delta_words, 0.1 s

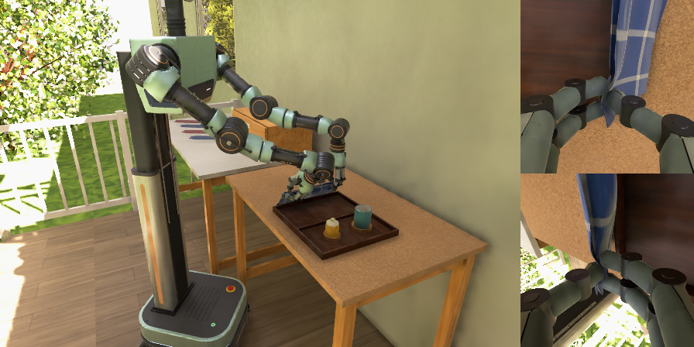R 107 588 1176, -41 72 56, 26 68 -68, 0, tips 0 -11 145, 12 2 146, -12 1 146. L 290 587 1262, -2 100 6, -42 -6 90, 0, tips 0 7 143, 12 -8 146, -12 -7 145. Base. Camera 677, -1 39 92, 100 2 0

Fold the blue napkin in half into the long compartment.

R right 0 tipaway 0 open 1t500509496i500494497m500493497 L away 1 tipaway 0t500494497i500505498m500505498 B504504482
